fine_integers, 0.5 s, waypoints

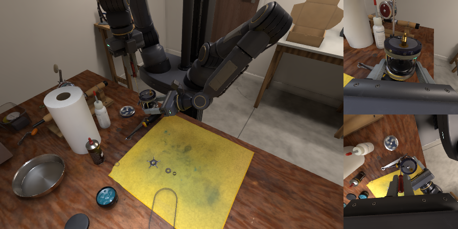R 446 60 244, -3 9 -100, -95 30 6, 11. L 412 99 73, 30 -89 -34, -95 -32 0, 69. Base. Camera 863 514 594, -60 -41 -69, -56 83 0
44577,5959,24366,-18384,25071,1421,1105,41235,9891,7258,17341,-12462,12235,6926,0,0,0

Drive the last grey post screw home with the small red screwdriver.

44528,6110,23477,-15730,26894,1559,0,41232,9909,7322,17319,-12447,12256,5936,3,-1,1
